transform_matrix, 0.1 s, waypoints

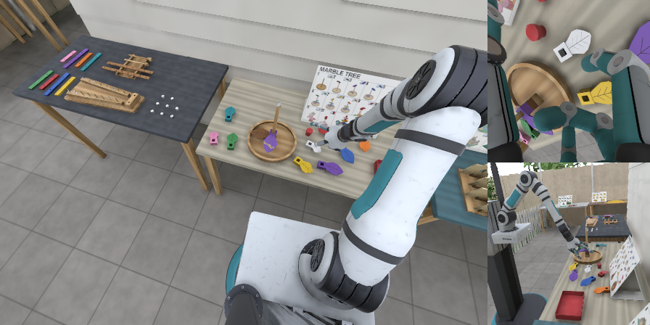R 619 -48 871, 40 17 -90, -88 35 -33, 93, tips 0 -107 139, 35 -12 147, -12 -17 93, -22 30 146, -97 -32 140. Camera 6 201 1649, 47 11 -88, 23 -97 0
matrix: -0.262 -0.877 0.402 0.619 -0.920 0.353 0.169 -0.048 -0.290 -0.326 -0.900 0.871; gripper: 0.093; thumb: 0.000 -0.107 0.139; index: 0.035 -0.012 0.147; middle: -0.012 -0.017 0.093; ring: -0.022 0.030 0.146; little: -0.097 -0.032 0.140

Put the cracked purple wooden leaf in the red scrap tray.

matrix: -0.309 -0.868 0.388 0.594 -0.918 0.379 0.116 0.001 -0.248 -0.321 -0.914 0.873; thumb: 0.000 -0.106 0.139
